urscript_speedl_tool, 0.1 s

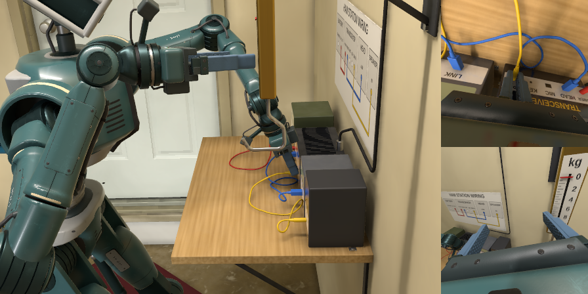R 9 189 762, 95 7 29, 30 -17 -94, 110. L 158 600 1182, 36 93 -3, 7 0 100, 8. Base. Camera 655, -3 40 91, 100 6 0

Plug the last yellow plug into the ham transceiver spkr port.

speedl(in_tool([0.000, 0.000, 0.000, 0.00, 0.00, 0.00]), a=5) # right
rq_move(0) # right
speedl(in_tool([0.000, 0.000, 0.000, 0.00, 0.00, 0.00]), a=5) # left
rq_move(178) # left
set_base([0.000, 0.000, 0.00])
